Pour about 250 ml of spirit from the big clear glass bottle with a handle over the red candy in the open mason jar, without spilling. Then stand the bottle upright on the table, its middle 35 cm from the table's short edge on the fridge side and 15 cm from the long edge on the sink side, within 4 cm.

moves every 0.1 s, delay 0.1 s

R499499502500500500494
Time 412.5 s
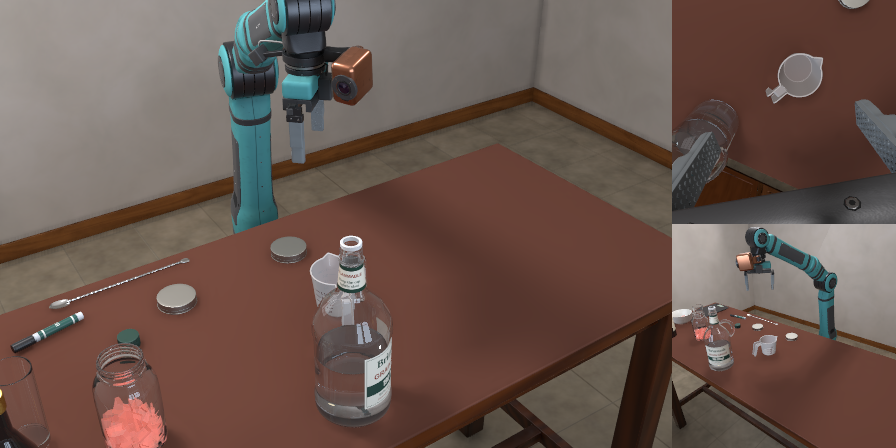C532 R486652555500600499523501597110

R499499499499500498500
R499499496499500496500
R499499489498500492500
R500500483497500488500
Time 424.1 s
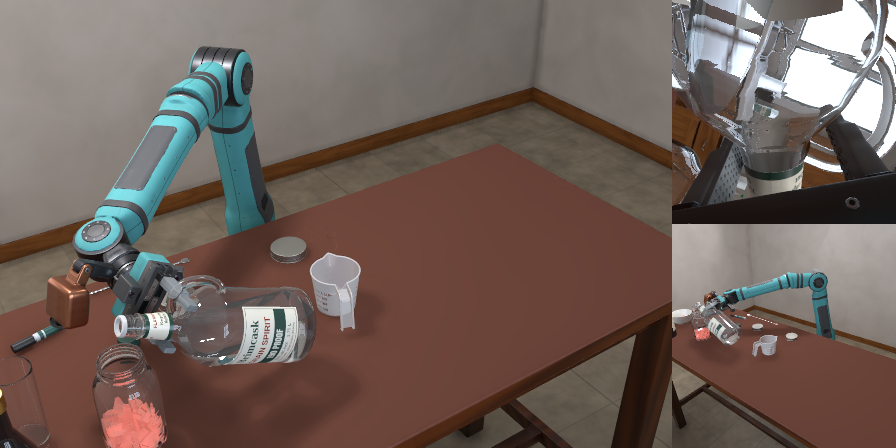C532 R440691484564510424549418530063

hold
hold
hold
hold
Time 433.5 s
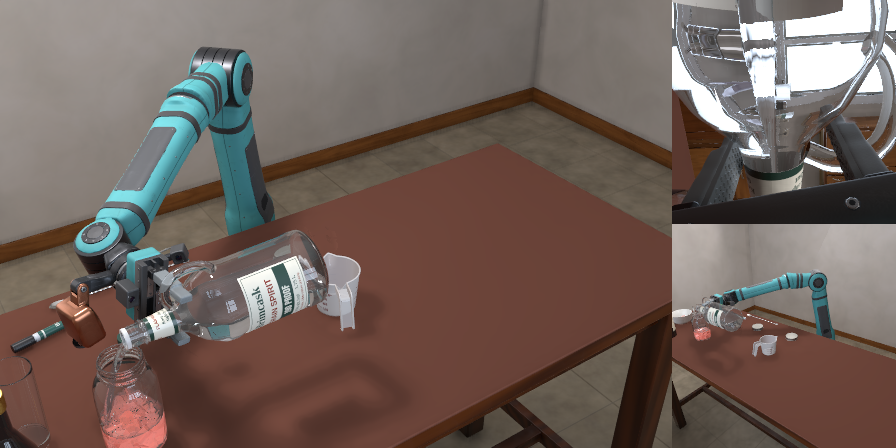C532 R442687485567503425514401509063

hold
R499495501503500493500
hold
hold
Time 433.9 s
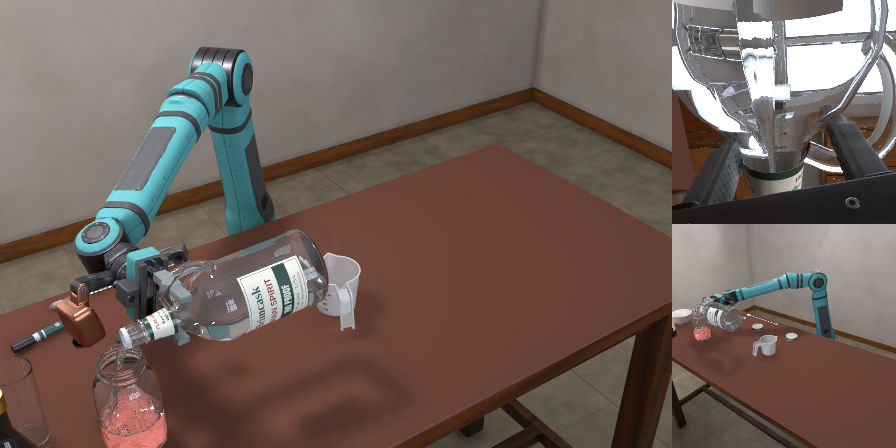C532 R442686484567503426514401509063

hold
hold
hold
hold
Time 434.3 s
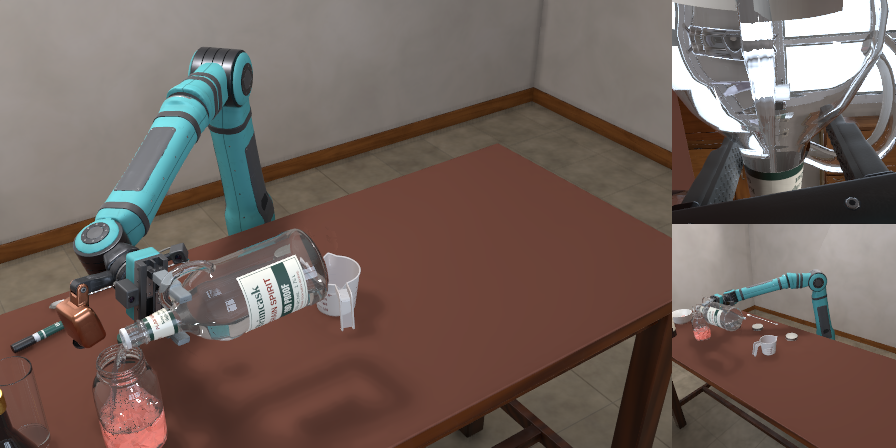C532 R442686484567502426514401509063

R500495502504500493500
hold
hold
R499495501
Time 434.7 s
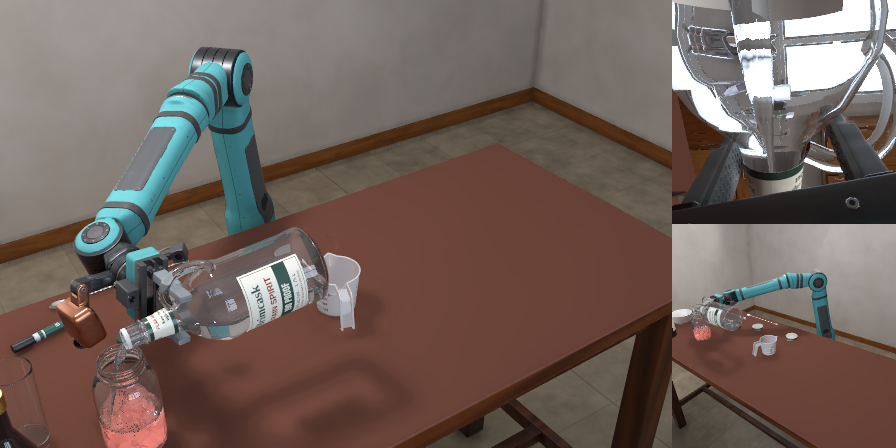C532 R442686485567503426513401508063

hold
R499497501501500496500
R500499502499500499500
R501502503497500504500
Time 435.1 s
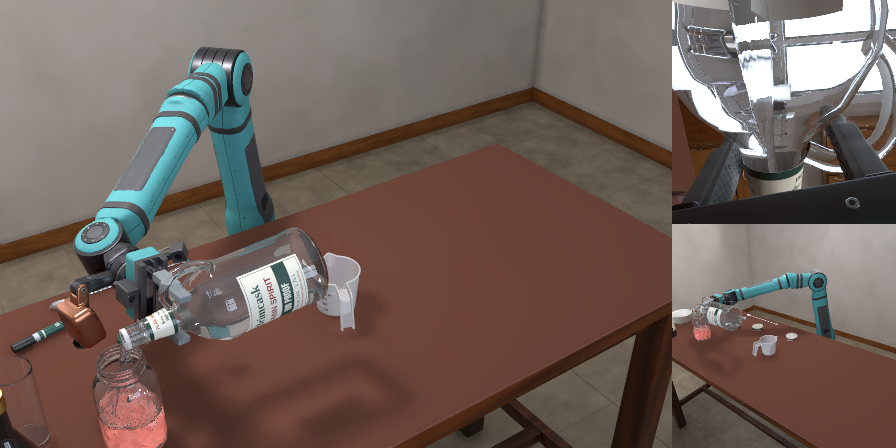C532 R442687484567503426515402509063

R502505503494501509500
R501504503493501511500
R501503503493500511500
R501500503496499506500
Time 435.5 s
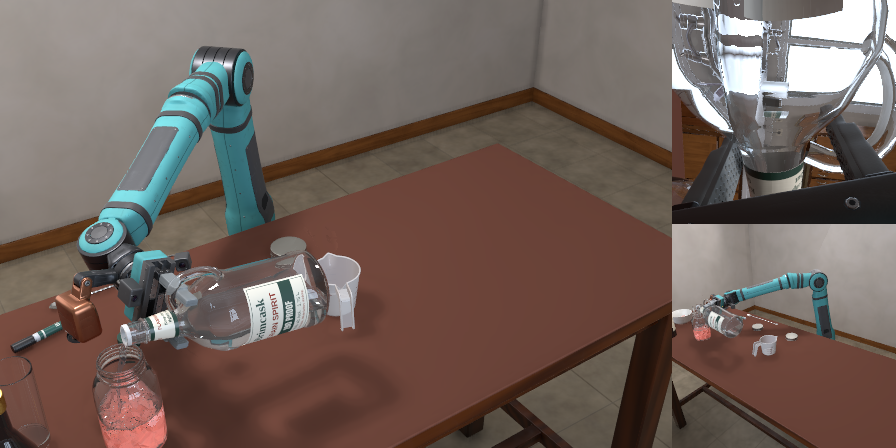C532 R442689485565507425532407520063

hold
hold
hold
hold
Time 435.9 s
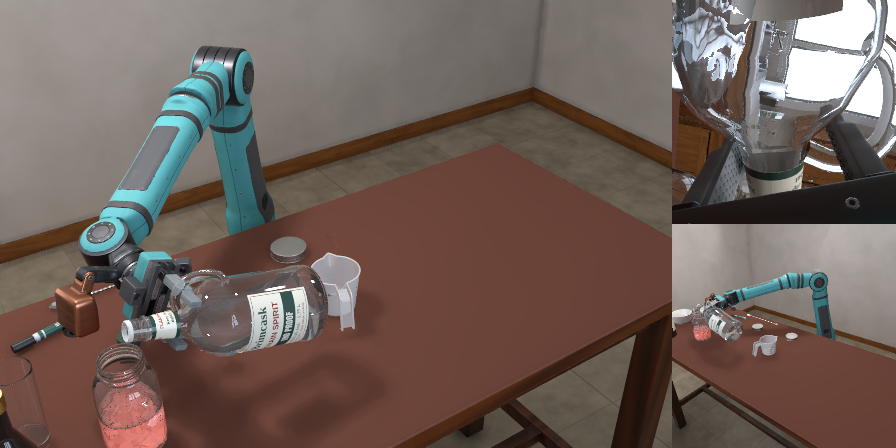C532 R443690485566507425536410523063

hold
hold
hold
hold
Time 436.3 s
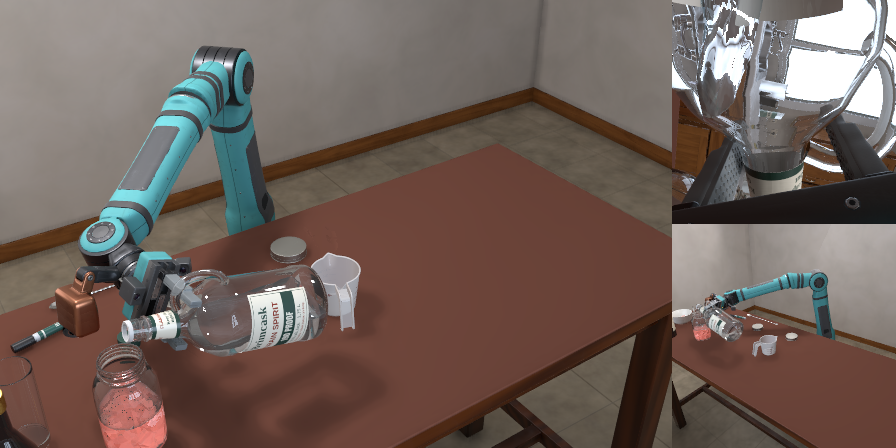C532 R443690485566507425537410523063

R501491502501500497500
R502486504499500501500
R505478506495500507500
R508471508493500511500
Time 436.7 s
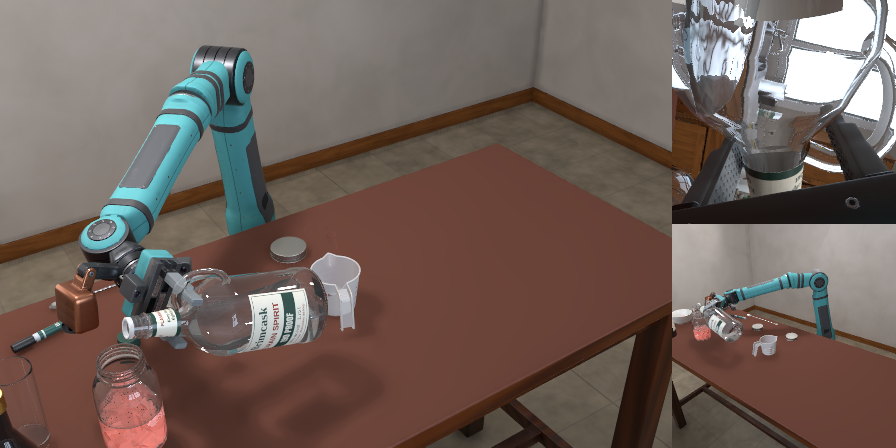C532 R443688485565509425542413526063

R513463510491499514500
R518456512491498514500
R526449516490497514500
R535440519490496513500
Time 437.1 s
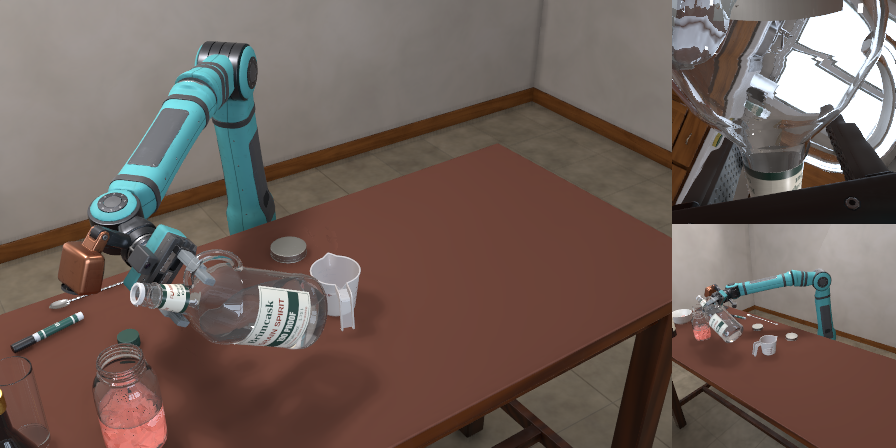C532 R448677488564513424559429538063

R544438523490494514500
R551439526490494513500
R556446528490493512500
R560451530490492511500
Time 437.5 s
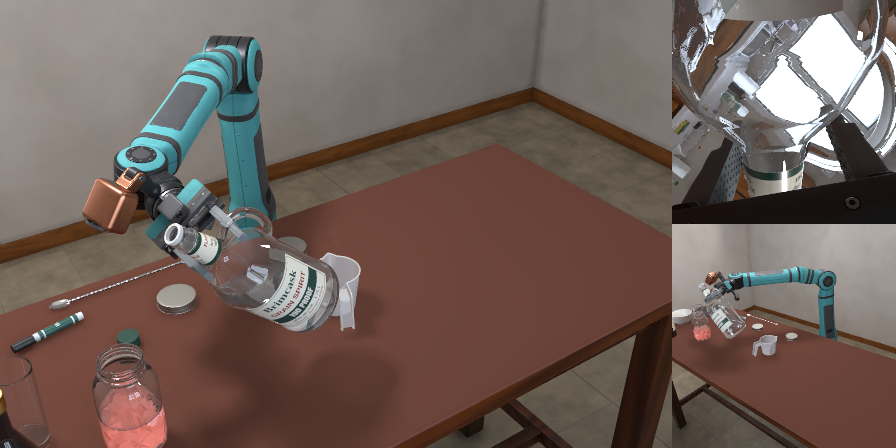C532 R462661495565516426569448550063

R564457531491491510500
R566461532491490510500
R567466532491490509500
R569470533491490509500
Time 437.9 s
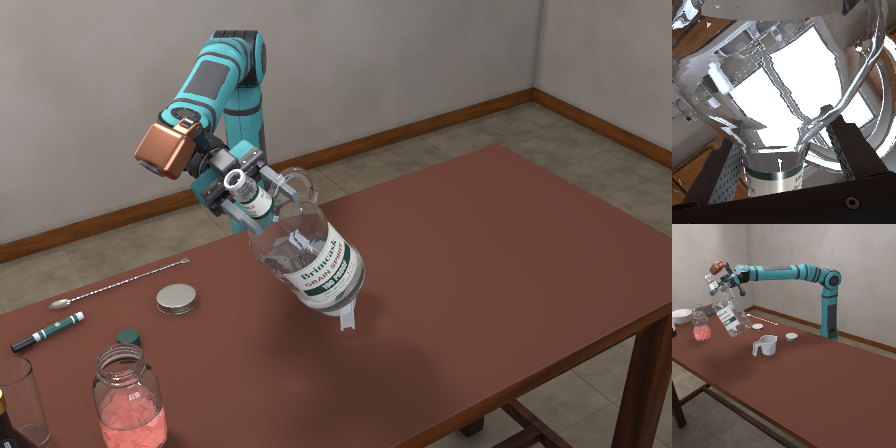C532 R482650504569517430571466562063

R570472534492489508500
R571475534492489507500
R571478534492489507500
R571481534492489506500
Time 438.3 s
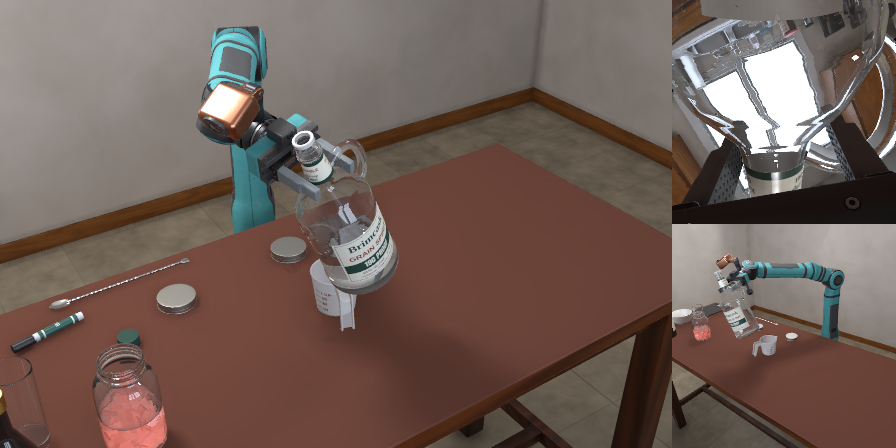C532 R503643514575517436566481572063

R572483535492489506500
R572485536493489506500
R573487535493489505500
R573489535493489504500
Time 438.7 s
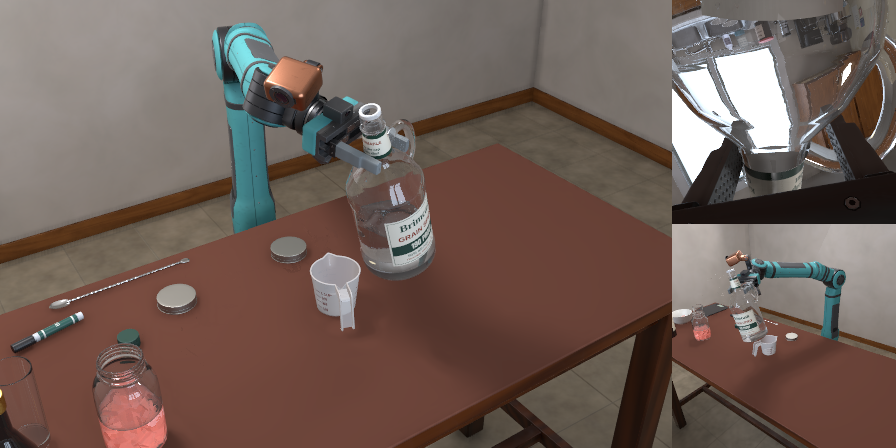C532 R525639524580517442559494580063

R573491535494489504500
R573494535494488505500
R573496535494488505500
R573498535494489503500
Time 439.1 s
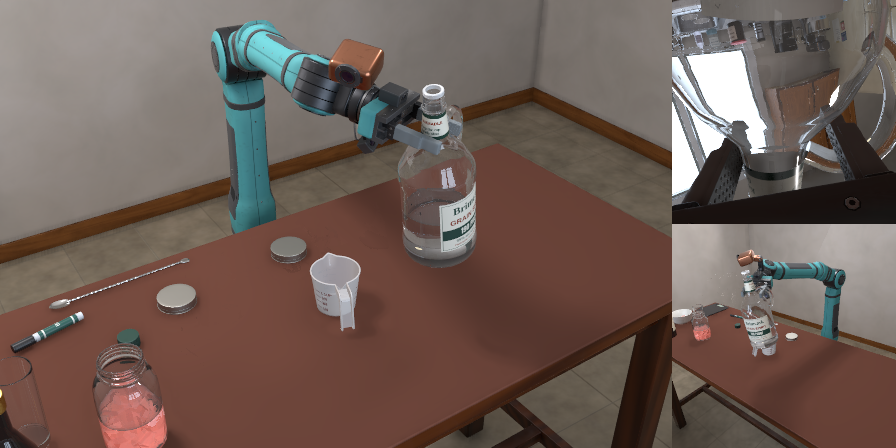C532 R547638534585518450550503587063

R573501535494489503500
R572504536494489503500
R572508535494489503500
R571512534495489503500
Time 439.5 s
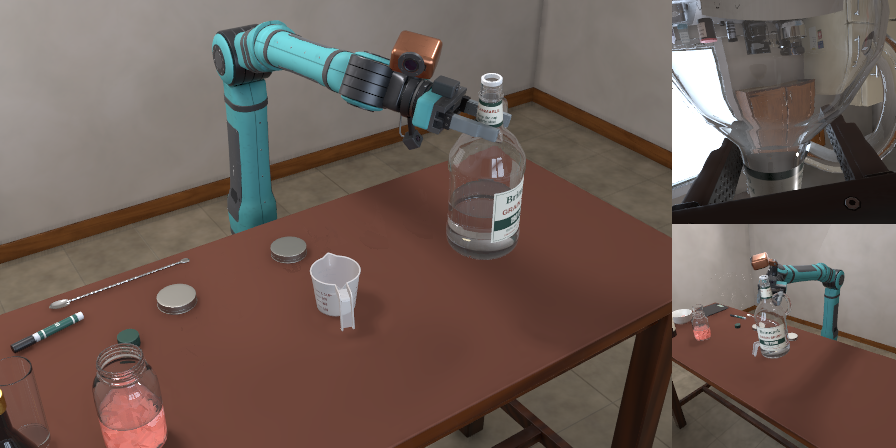C532 R569640545589517458540512591063

R570517533495489502500
R568522533496489502500
R564529532496490502500
R559539529497491502500
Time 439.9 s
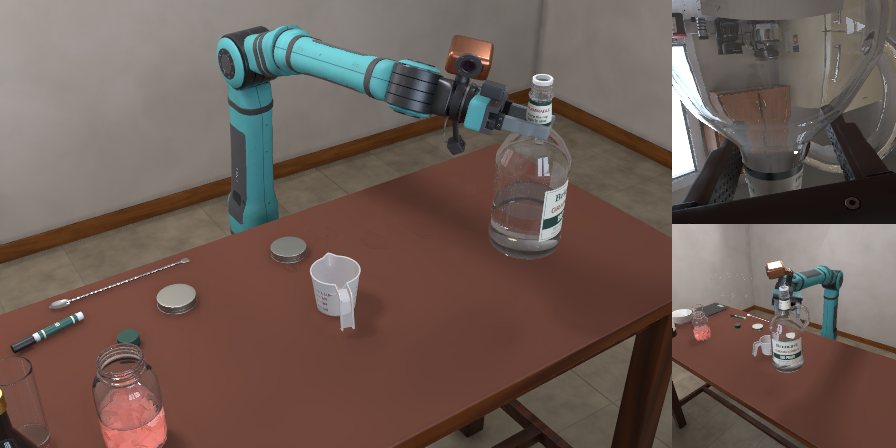C532 R590646554593516467530517594063

R550551525498493502500
R538558520498494501500
R525561514
R514557509
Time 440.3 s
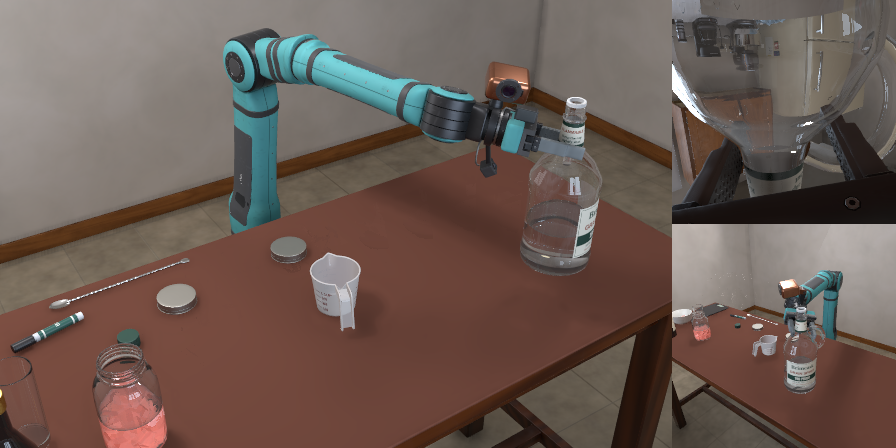C532 R604663561595515473524520595063

R506547504
R501536502500499502500
R499524502
R498516502
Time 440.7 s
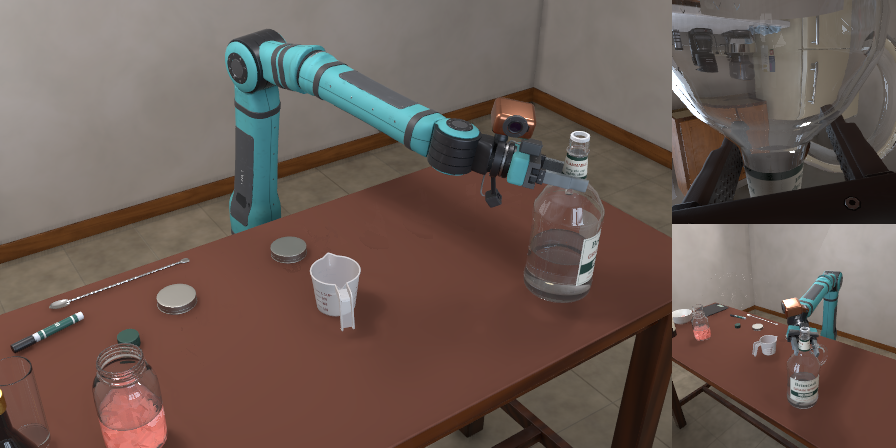C532 R606677562595517475522520596063

R497509502
R496507502
R495505502
R494502503
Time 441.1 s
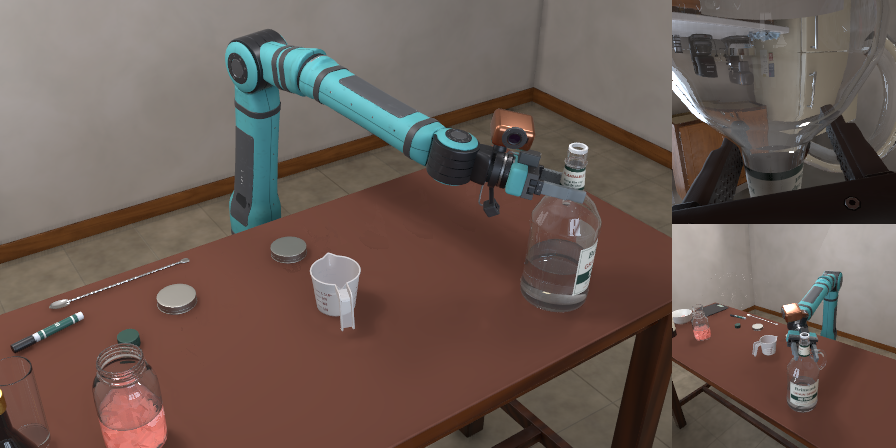C532 R605681562595517475522520596063

hold
R496499502
hold
hold
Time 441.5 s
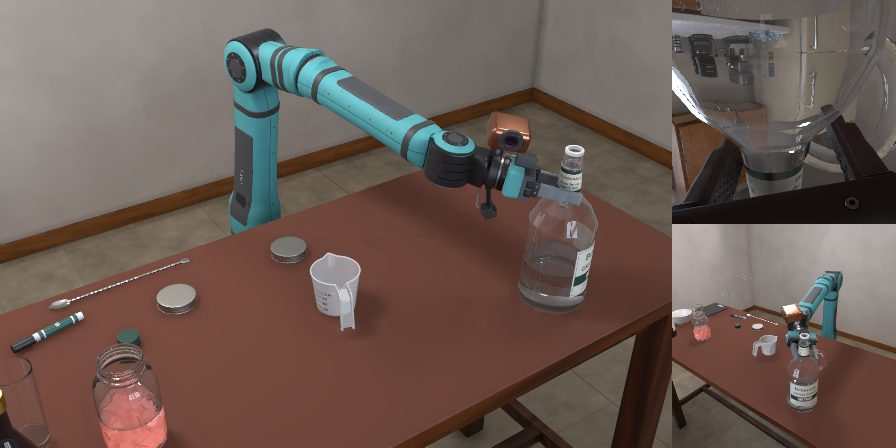C532 R604681562595517475522520596063

hold
hold
R499499502501500500510
R499499502502500500513
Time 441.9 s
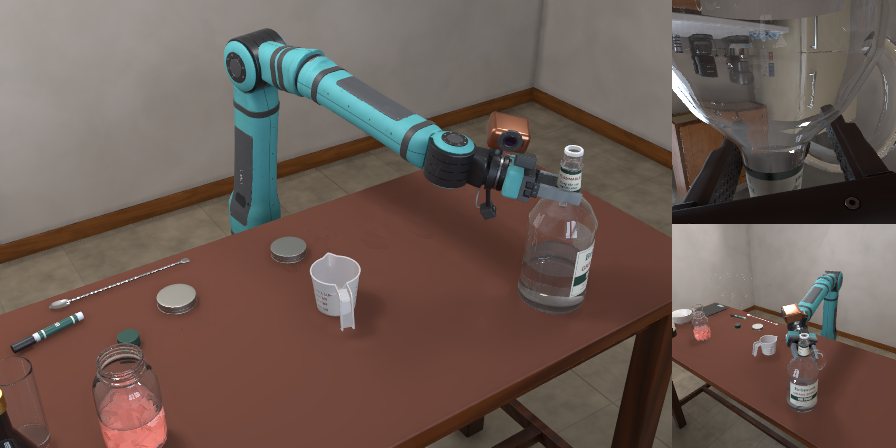C532 R604681562595517475522520596073

R498501502504500499500
R498503501506500499510
R497504500507500498500
R496506499508500498510
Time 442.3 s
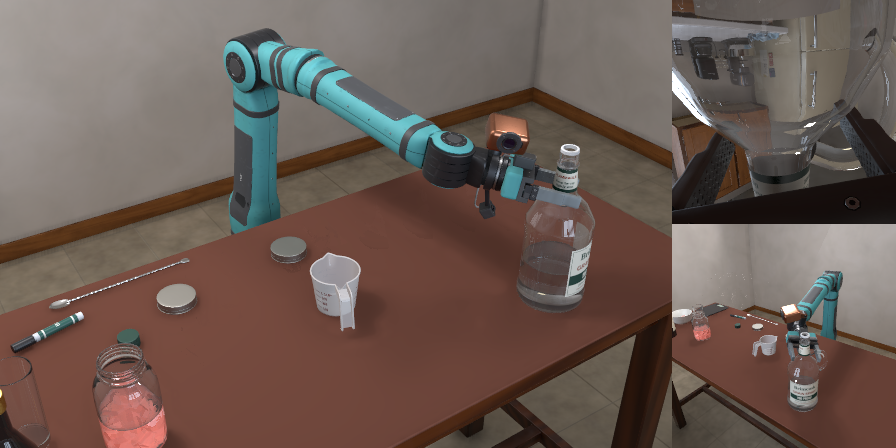C532 R603682563595517476522515596085

R496506499508500498500
R496506499508500498506
R496505499507500498500
R497505499506500498500
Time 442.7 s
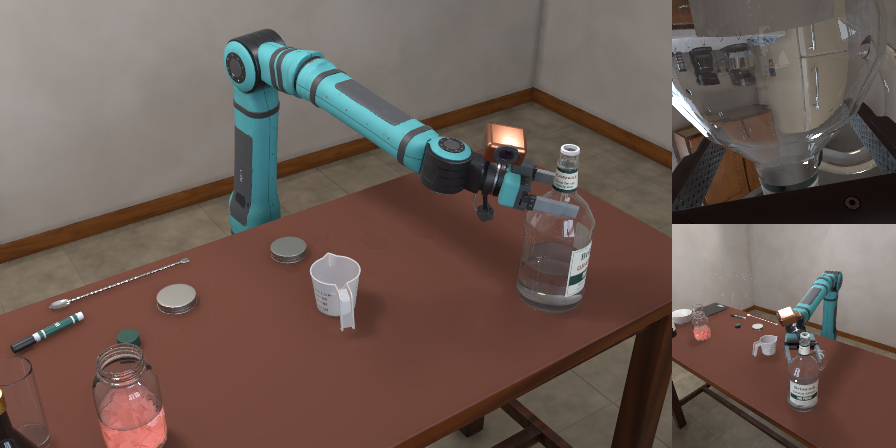C532 R602684562596517477522506597101

R497504500
R498502501503500499500
hold
R499499501501500500503
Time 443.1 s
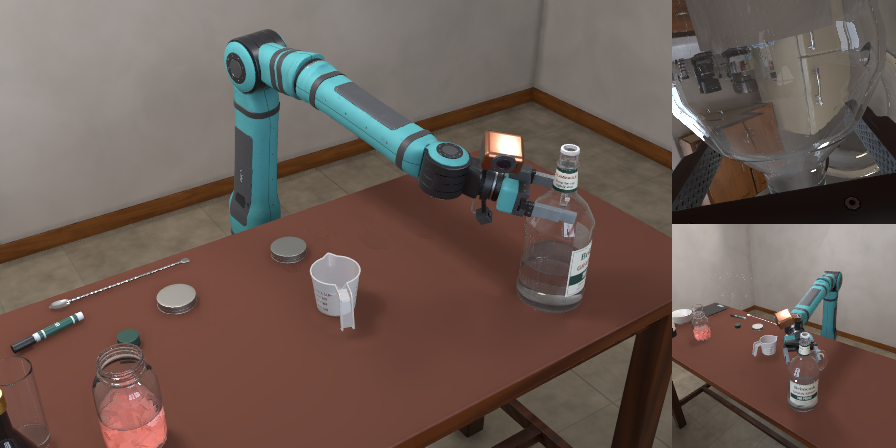C532 R602686561596517478522502597101

R499499501
hold
hold
hold
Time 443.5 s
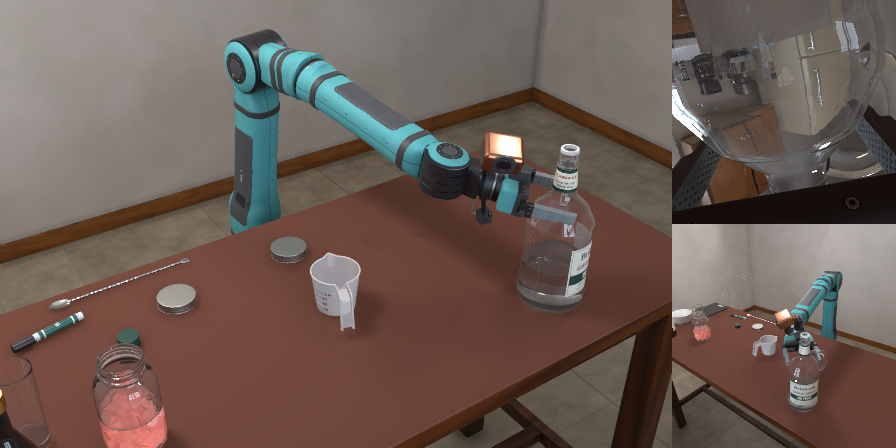C532 R602686561596517478522502597104

hold
R495498503
R491497504
R485496505
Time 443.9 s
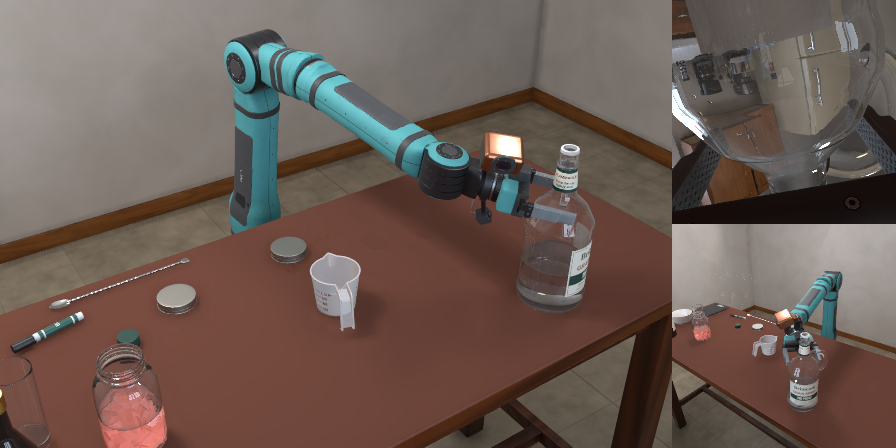C532 R601686561596517478522502597104

R481495506
R476495507
R472493508
R466492510
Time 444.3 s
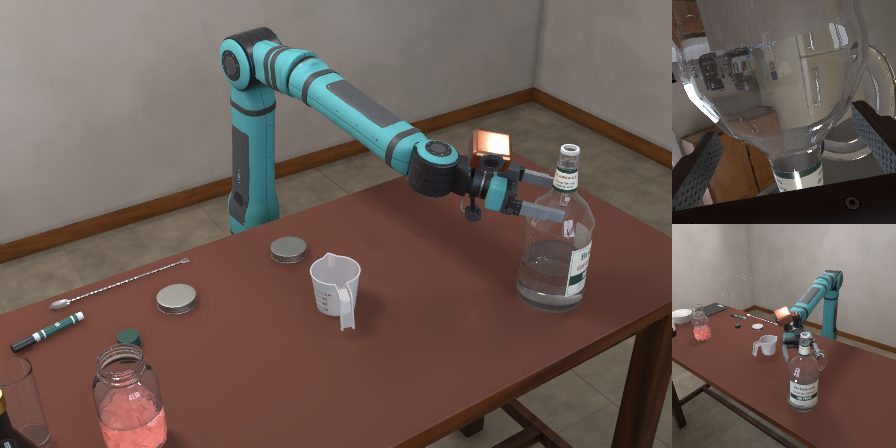C532 R595685563596517478522502597104

R461491512
R456488512
R454484513
R457481512
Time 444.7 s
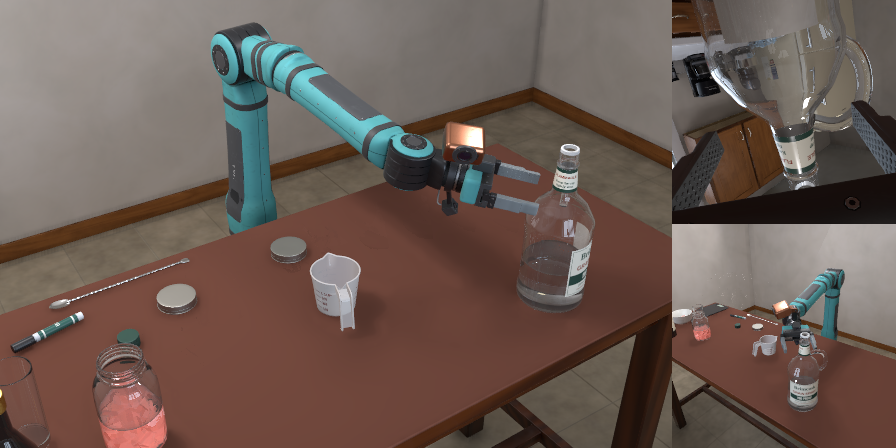C532 R583682566596517478522502597104

R462479511
R470479509
R476482507
R485487505
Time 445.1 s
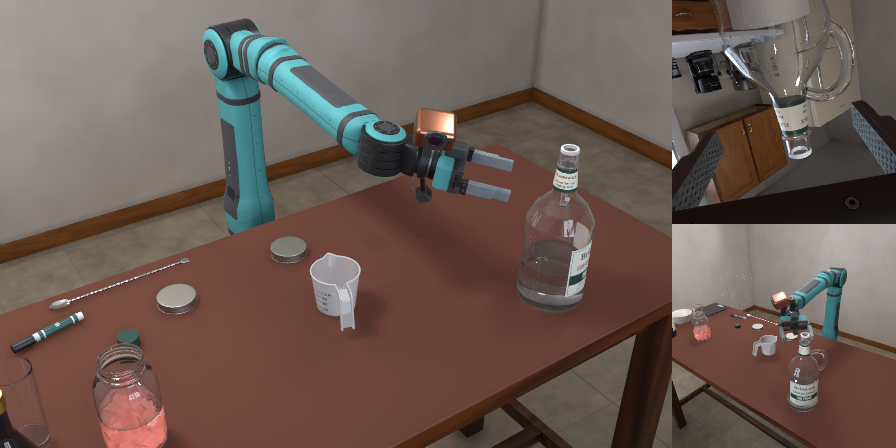C532 R573676568596517478522502597104

hold
hold
hold
hold
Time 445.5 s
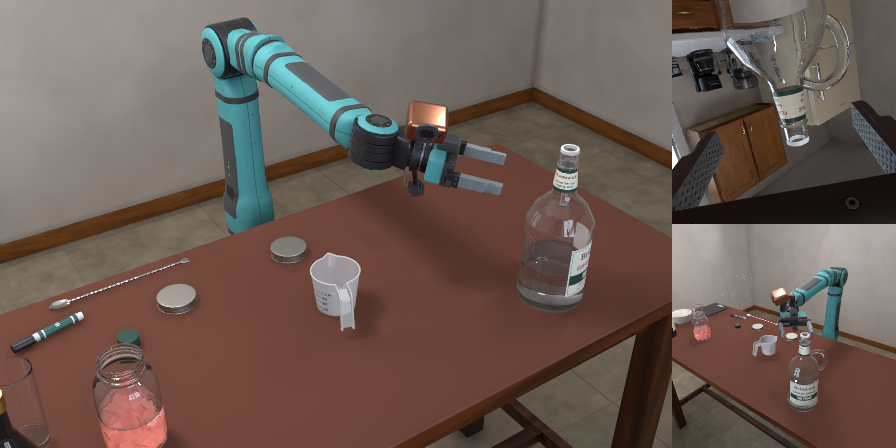C532 R571674568596517478522502597104

hold
hold
R499499501
hold
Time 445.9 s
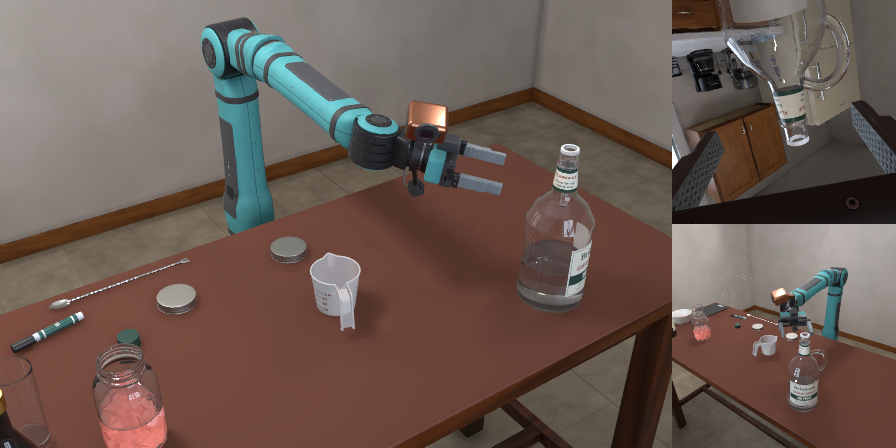C532 R571674568596517478522502597104

hold
hold
hold
hold
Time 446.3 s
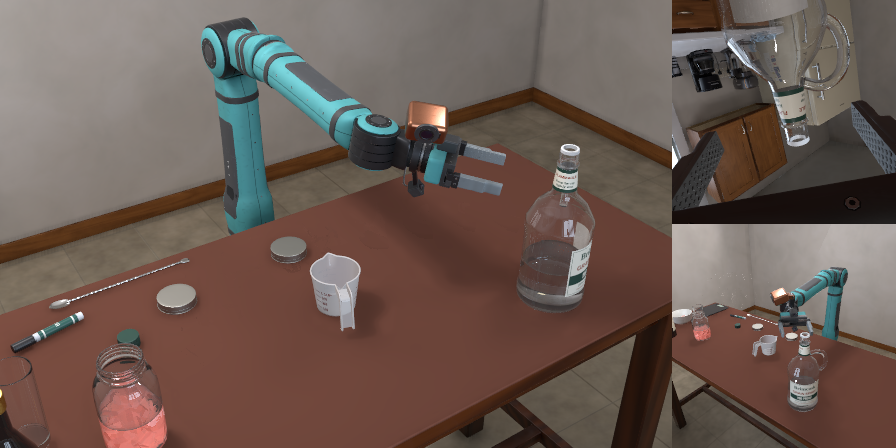C532 R571674568596517478522502597104

hold
hold
hold
hold
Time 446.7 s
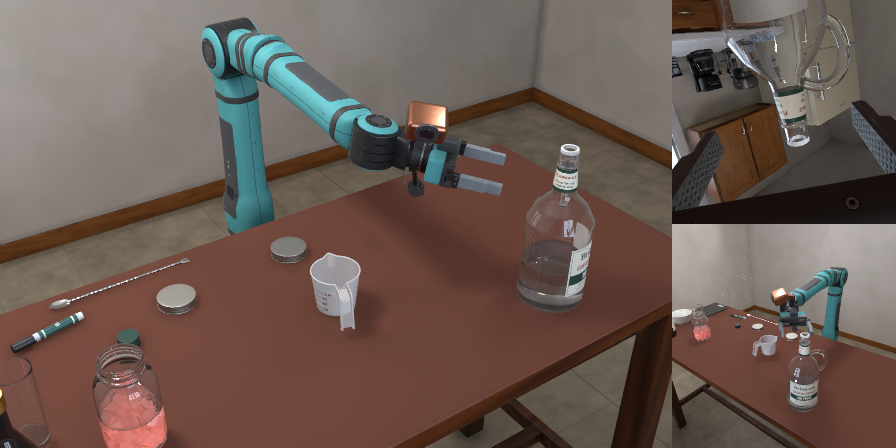C532 R571674568596517478522502597104

hold
hold
hold
hold
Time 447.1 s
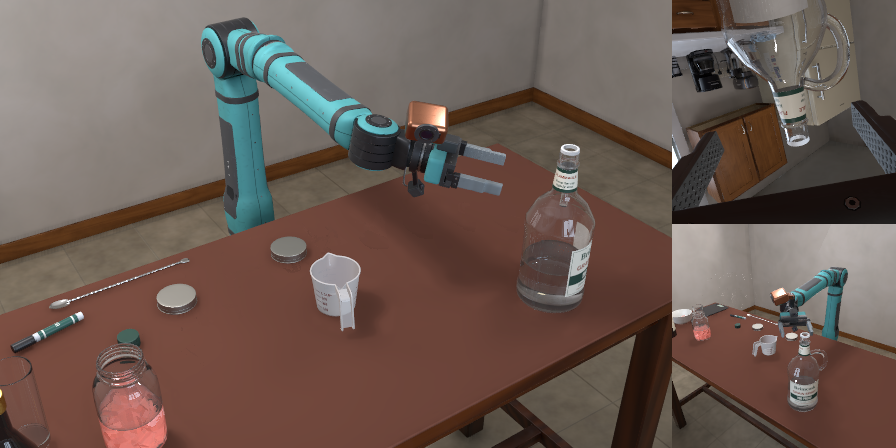C532 R571674568596517478522502597104

hold
hold
hold
hold
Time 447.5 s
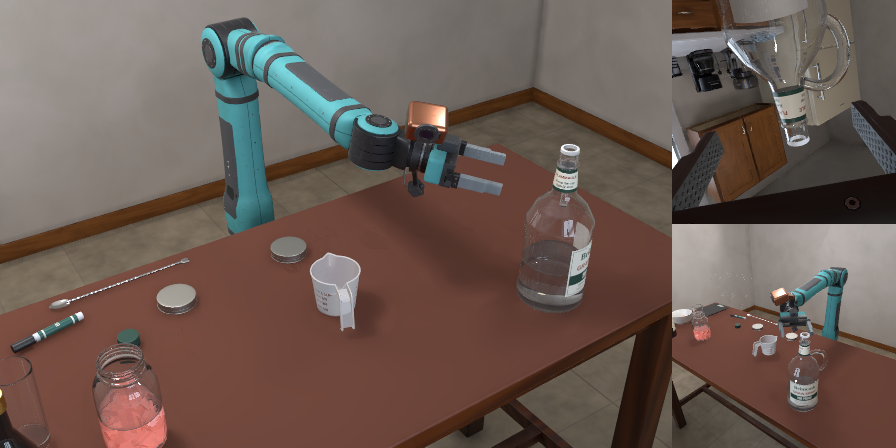C532 R571674568596517478522502597104

done
